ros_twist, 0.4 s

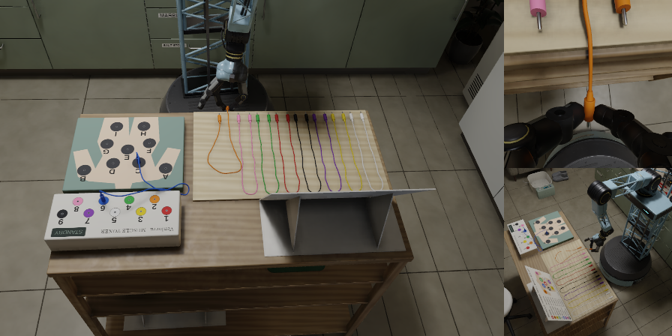R 510 -34 764, 36 -16 -92, -27 -96 6, 7, tips 0 -15 176, 30 99 175, 0 15 178, -30 99 175. Base. Camera 1691 -246 1970, -58 16 -80, 19 98 6

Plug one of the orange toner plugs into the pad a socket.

twist: {linear: {x: -0.003, y: 0.001, z: -0.009}, angular: {x: -0.02, y: -0.05, z: -0.02}}
gripper: {position: 0.009}
thumb: {thumb_x: 0.000, thumb_y: -0.022, thumb_z: 0.007}
index: {index_x: 0.000, index_y: 0.004, index_z: -0.001}
middle: {middle_x: 0.000, middle_y: 0.034, middle_z: 0.012}
ring: {ring_x: 0.000, ring_y: 0.000, ring_z: 0.000}
cmd_vel: {linear: {x: 0.000, y: 0.000}, angular: {z: 0.000}}
